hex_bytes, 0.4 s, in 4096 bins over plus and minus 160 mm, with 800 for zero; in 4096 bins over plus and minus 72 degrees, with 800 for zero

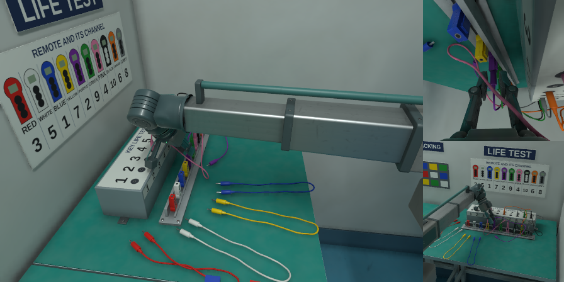R -92 458 687, 28 82 50, -87 0 49, 20. Base. Camera 538, -2 53 85, 100 4 0

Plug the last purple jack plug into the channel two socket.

6197DD4D380885780AC95800800800
